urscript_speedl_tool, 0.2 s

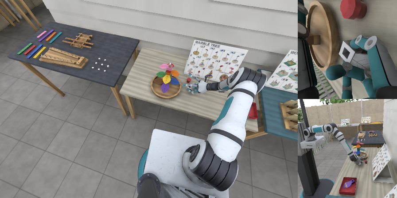R 360 893 608, -67 62 41, 12 64 -76, 85, tips 0 -107 139, 23 -8 147, -12 -17 93, -15 19 148, -97 -32 140. Camera 1649, 0 88 48, 100 0 0

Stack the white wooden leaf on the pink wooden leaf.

speedl(in_tool([-0.078, -0.104, -0.100, -0.06, 0.16, 0.17]), a=5)
rq_move(141)
set_thumb([0.000, 0.000, 0.000])
set_index([0.000, 0.000, 0.000])
set_middle([0.000, 0.000, 0.000])
set_ring([0.000, 0.000, 0.000])
set_little([0.000, 0.000, 0.000])
